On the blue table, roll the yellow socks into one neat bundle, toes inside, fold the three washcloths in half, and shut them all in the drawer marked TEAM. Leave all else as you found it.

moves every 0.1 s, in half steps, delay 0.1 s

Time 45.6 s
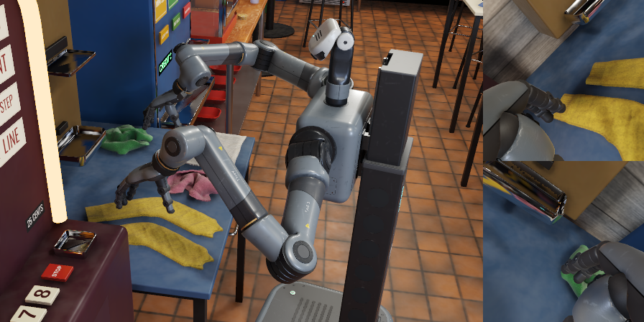C529 R442698658501600500406500534096t517487622i529606624m506607625r482607621e519657721 L446695548500600500594500465096t517513622i529394623m506393625r482393621e531703508

hold
L498500502
R500500498 L497500505 B499500502
R499500496 L493500505 B497500505
R499500492500498500500 L491500507500502500500 B496500508
R498498490 L489498510 B495500510
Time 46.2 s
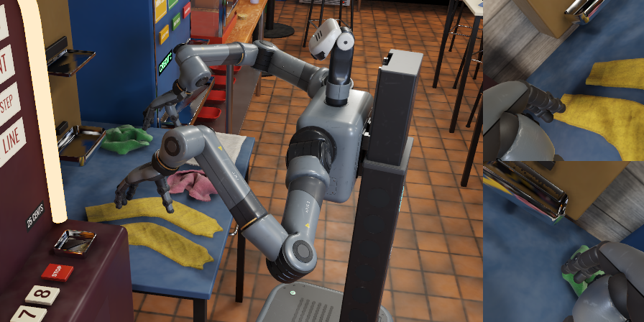C529 R442698657501600500406501534096t517487622i529606624m506607625r482607621e518657720 L446695548500600500594500465096t517513622i529394623m506393625r482393621e531702507

R498498490500498500500 L484498513500502500500 B494500511
R498500490500498500500 L479500520500502500500 B493500513
R499500492 L475500524500504500500 B493500514
R499500492500498500500 L472500527500506502500 B492500516
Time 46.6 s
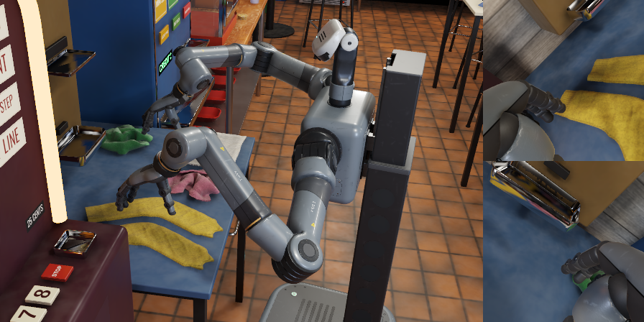C529 R443698649501600500404501529096t517487622i529606624m506607625r482607621e516657715 L448695546500600500594500467096t517513622i529394623m506393625r482393621e535698503

R499500494 L468500529500506502500 B491500517
R499500494500498500500 L467498532500506500500 B490500519
R499498494 L465498536500506500500 B489500519
R499500496 L464500538500506502500 B489500520
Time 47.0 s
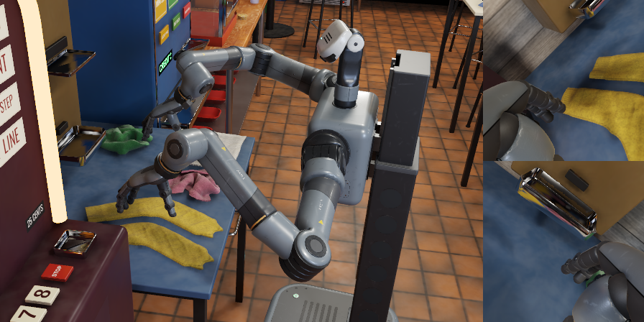C529 R445698639501600500403501522096t517487622i529606624m506607625r482607621e515657709 L448695544500600500594500467096t517513622i529394623m506393625r482393621e538692500

R502500498 L462500539500506502500 B489500520
R500500498 L460500541500506502500 B489500520
L460498541500508502500 B489500520
L462498541500508502500 B489500519
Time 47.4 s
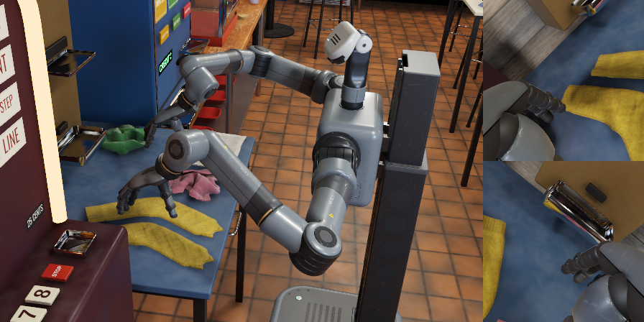C529 R449698628501600500401501517096t517487622i529606624m506607625r482607621e514657703 L448695544500600500595500468096t517513622i529394623m506393625r482393621e543684496

L462498539500506502500 B490500519
R502500502 L464500538500506502500 B490500518
R501500504 L464500538502506500500e459484513 B491500517
R501500506 L466500538502506500500 B492500515
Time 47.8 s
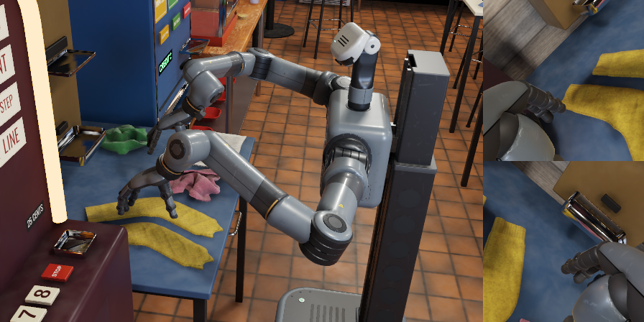C529 R452698621501600500401501511096t517487622i529606624m506607625r482607621e514657699 L449695543500600499595500468096t517513622i529394623m506393625r482393621e546677495

R499500506 L467498536500508502500 B493500514
R499502508500502500500 L471500533500506502500 B493500512
R499500508 L476500530500506500500 B494500510
R501498508500502500500 L480500527500506500500e473498510 B495500508
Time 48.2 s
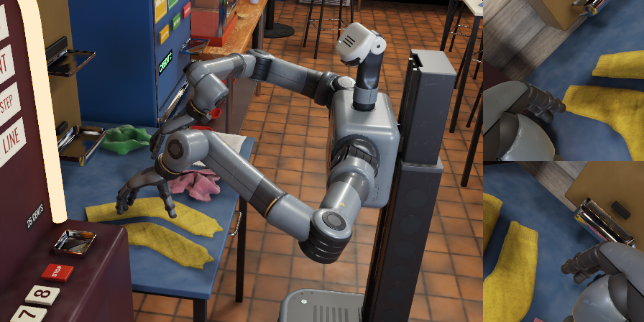C529 R456698615501600500400501508096t517487622i529606624m506607625r482607621e514657696 L448695545500600500594500467096t517513622i529394623m506393625r482393621e545678496

R499500508 L483500523 B496500507
R500500510500502500500 L487500518500502502500 B498500505
R502498510 L492500515
R500500510500502500500 L494500513500502500500
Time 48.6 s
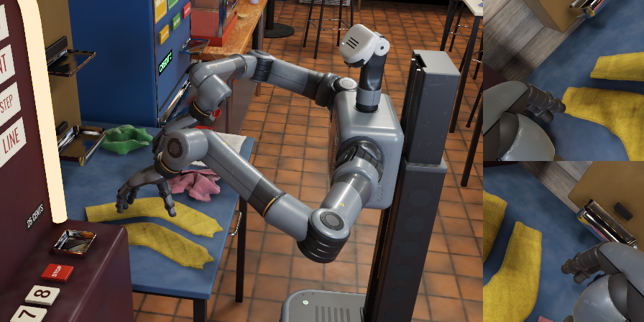C529 R457698614500600500400500507096t517487622i529606624m506607625r482607621e514657696 L447695546500600500594500466096t517513622i529394623m506393625r482393621e544678496

R500502510 L496500511
L497500507500502500500e500494500
R501498504 L499500504e500496500
Le500500500
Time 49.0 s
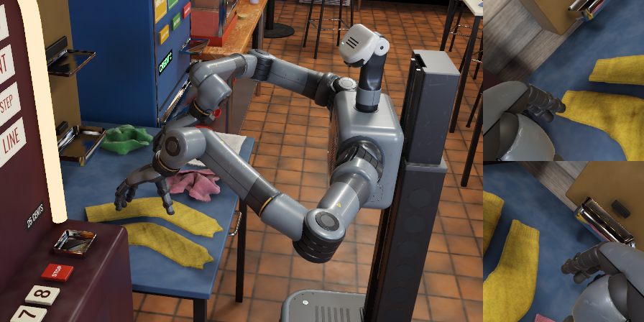C529 R457698616500600500400500508096t517487622i529606624m506607625r482607621e514657697 L446695548500600500594500465096t517513622i529394623m506393625r482393621e542678497

R500500500 L500500500
R500500498 L502500498
hold
hold
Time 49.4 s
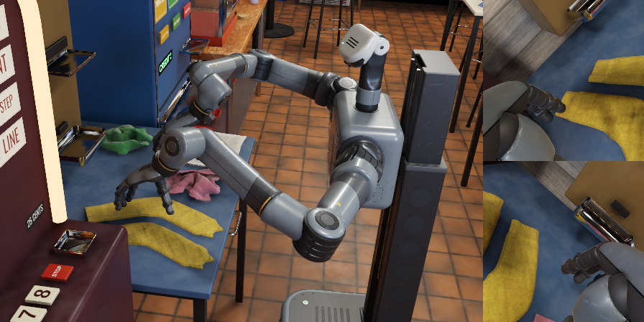C529 R457698616501600500400501508096t517487622i529606624m506607625r482607621e514657697 L446695548500600500594500465096t517513622i529394623m506393625r482393621e542678497

R507500493500494500500t500501500i500499500m500499500r500499500 L490502514500496500500t500499500i500501500m500501500r500501500
R514502484500488500500t500506502i499494501m500493500r501493500 L476506528500490500500t500494502i499506501m500507500r501507500
R519506477500482500500t500511502i499489501m500488500r501488500 L462510542500484500500t500489502i499511501m500512500r501512500
R524508470500478500500t500514501i499486501m500488500r501489500 L452514552500480500500t500486501i499514501m500512500r501512500
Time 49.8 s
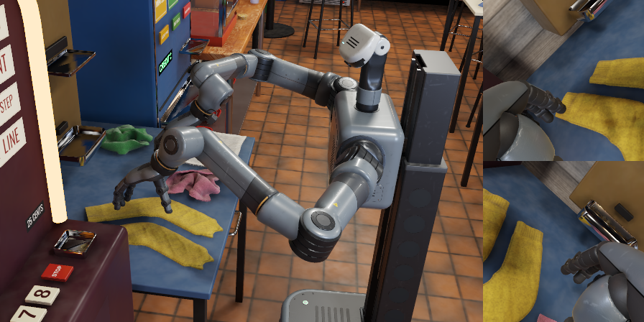C529 R458698614500600500400500504096t517489622i529604624m506605625r482605621e514657697 L444695551500600500595500468096t517511622i529396624m506395625r482395621e539679498

R529512463500474500500t500513500i499487500m500488500r501489500 L445518561500478500500t500487500i499513500m500512500r501512500
R530514461498470500500t500510499i499488500m500488500r501488500 L442520566498476502500t500490499i499512500m500512500r501512500
R530518461498468500500t500510500i499489500m500488500r501488500 L441524564498474502500t500490500i499511500m500512500r501512500
R528518461500468500500i499494500m500488500r501488500 L445526561500472502500i499506500m500512500r501511500
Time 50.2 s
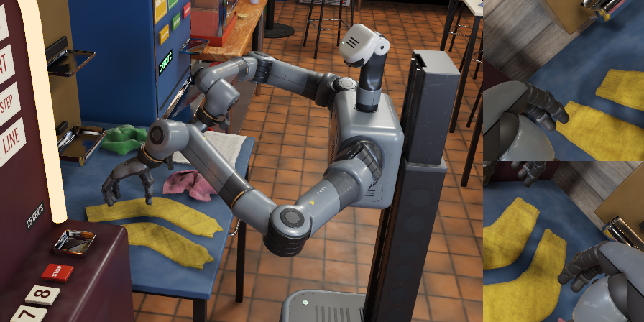C529 R464701607500600500401500484067t517505624i527587625m506590625r484590621e514659696 L433699564500600500599500484067t517495624i527413625m506411625r484411621e525684509

R528522461500468500500t500506500i500495500m500495500r500495500 L446526557500472502500t500494500i500505500m500505500r500505500
R527522463500470500500t500504500i500496500m500495500r500496500 L450528553500474502500t500496500i500504500m500504500r500504500
R525524466498470500500t500503500m500498500r500498500 L451530550500476502500t500497500m500502500
R523526466498468500500t500499500i500499500m500499500 L453532546498478502500t500501500i500501500m500501500
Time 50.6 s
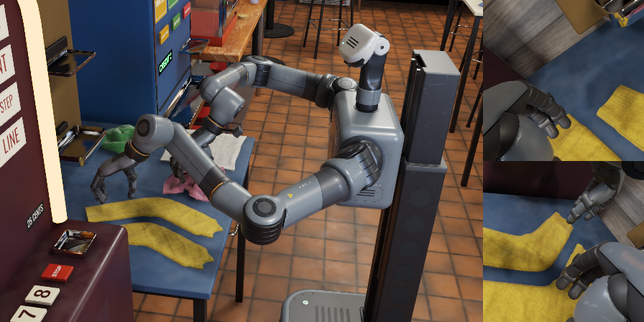C529 R471706597500600500409500459049t517513624i526579625m506579625r485579621e513664695 L420706578500600500600500506049t517487624i526421625m506421625r485421621e511687527

R521530468500468500500t500507499i500496499m500497499 L456532541498482502500t500492499i500504499m500503499
R521534468500470500500t500502500i500499500m500499500 L458536539500484502500t500498500i500501500m500501500
R521538468500470500500t500505500i500497500m500498500 L459538537500484502500t500495500i500503500m500502500e477496556
R519540469500470500500t500499500i500502500m500501500 L461540535500486502500t500501500i500498500m500499500e481498556
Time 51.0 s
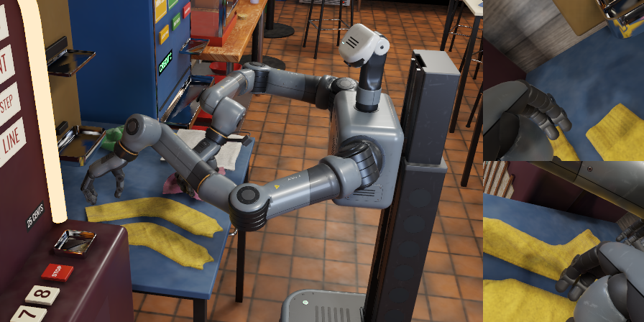C529 R475712591500600500419500441043t517517623i526576624m506577624r485578621e512668693 L411712586500600500598500519043t517483623i526424624m506423624r485422621e506688537

R516542473500472500500m500501500 L466538530500488502500m500499500
R513538478500474500500i500502500 L472536525500488500500i500498500
R510530484500480500500 L479526518500490502500
R508522487498486500500 L486520512500494502500
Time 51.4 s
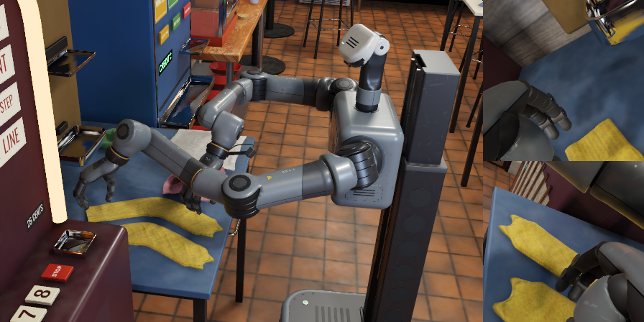C529 R479721585500600500436500424045t517516623i526578624m506577624r485578621e511675690 L403721594501600500595499530045t517484623i526422624m506422624r485422621e502688551

L495510505
R502504498500498500500
R500500500 L500500500
hold
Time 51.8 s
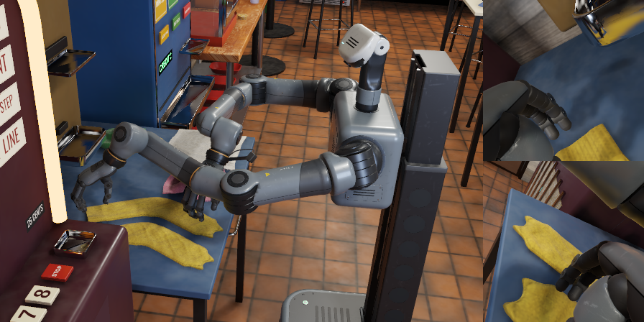C529 R480723583500600500439500421045t517516623i526578625m506577624r485578621e511676690 L402723595500600500595500531045t517484623i526422625m506422624r485422621e501688553

hold
R498502500 L500504502
R498508498 L498508500
R497514496 L498514500
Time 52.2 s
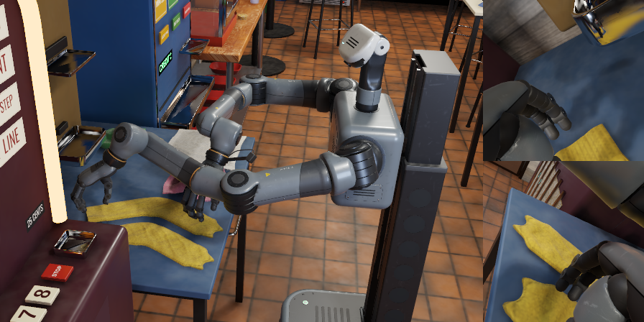C529 R479724583500600500439500421045t517516623i526578625m506577624r485578621e511676690 L401724595500600500595500531045t517484623i526422625m506422624r485422621e501688553

R497518494 L496518503
R497518494 L496520503
R495518495 L498520500
R495516497 L498516500
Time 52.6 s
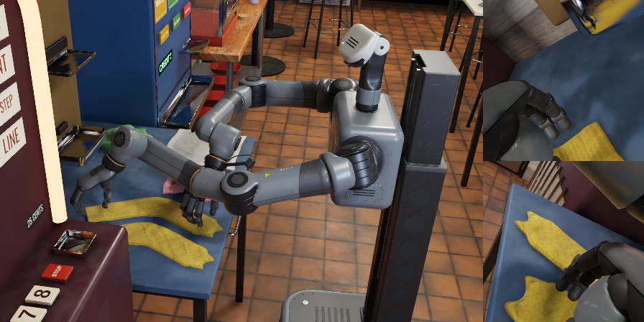C529 R479727582500600500439500421045t517516623i526578625m506577624r485578621e511677689 L401728595500600500595500531045t517484623i526422625m506422624r485422621e502689554

R497512496 L498510500
hold
L500502500
hold
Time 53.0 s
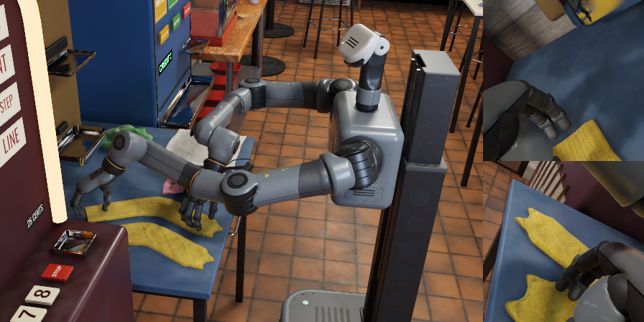C529 R478730582500600500439500421045t517516623i526578625m506577624r485578621e511679688 L400730595500600500595500531045t517484623i526422625m506422624r485422621e502690555

hold
R500504500 L500502502
R500506500 L500506502
hold
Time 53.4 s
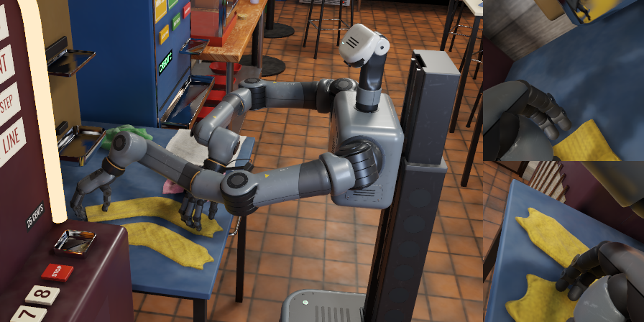C529 R478730582500600500439500421045t517516623i526578625m506577624r485578621e511679688 L400731596500600500595500531045t517484623i526422625m506422624r485422621e502690555

R500502500
hold
L502500500
hold
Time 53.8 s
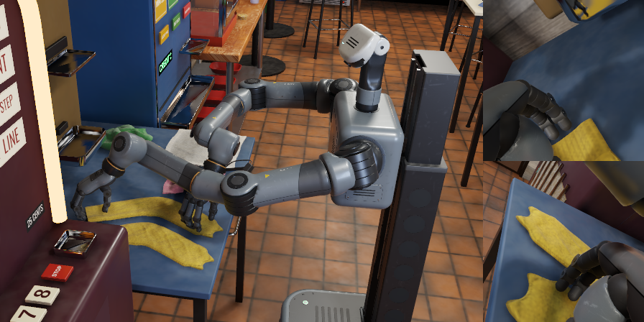C529 R478731582500600500439500421045t517516623i526578625m506577624r485578621e511679688 L400731596500600500595500531045t517484623i526422625m506422624r485422621e502691555

hold
R502502500 L500500500
L500502500
R500502500
L500502500
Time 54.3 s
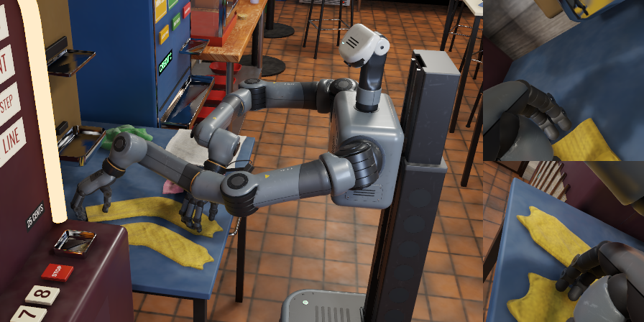C529 R478731582500600500439500421045t517516623i526578625m506577624r485578621e511679688 L400731595500600500595500531045t517484623i526422625m506422624r485422621e502691555

hold
Lt499501501
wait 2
R500502500
R500504500
hold
